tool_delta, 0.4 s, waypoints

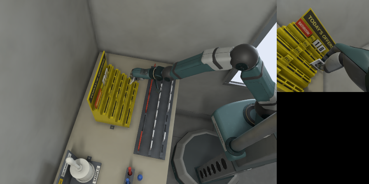R 1 1051 639, -34 91 25, -90 -39 20, 0, tips 15 38 124, 16 54 125, 7 45 63. Base. Camera 1245, 2 88 47, 100 -3 0

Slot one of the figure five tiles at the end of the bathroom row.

R457607520484493504500t501510497i502490496m500500500 B500500500
